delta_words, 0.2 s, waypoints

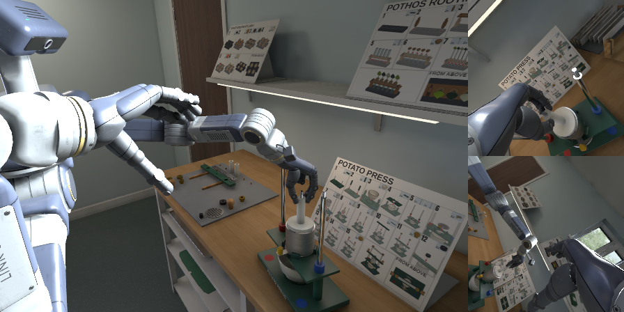R -91 136 385, 58 71 41, 14 -58 80, 96, tips 15 -12 123, 21 106 124, 4 106 125, -13 107 122, -28 104 102. L 156 398 681, -1 100 -1, -94 -1 -33, 14, tips 15 -33 124, 23 -62 125, 6 -62 124, -10 -43 56, -22 -42 51. Base. Camera 675, -2 37 93, 100 6 0

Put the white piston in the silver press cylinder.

R right 0 L down 3 close 14t501488497i499508497m500505498r500500500l500500500 B500500500
